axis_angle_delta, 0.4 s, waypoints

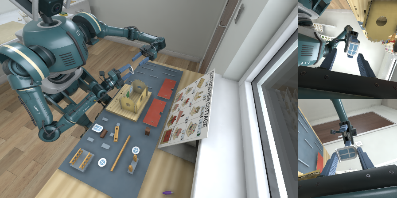R 392 87 194, 41 89 19, -8 -17 98, 51. L 406 166 207, -41 -88 -26, 91 -42 0, 54. Base. Camera 707 -468 679, -20 62 -76, 93 37 5

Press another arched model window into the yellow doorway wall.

right position: -2.5 1.6 -5.1; rotation: -0.89 0.43 -0.16 27.3; gripper: 4.8
left position: -2.8 5.6 1.3; rotation: -0.13 0.13 -0.98 0.2
base: 0.0 0.0 0.0
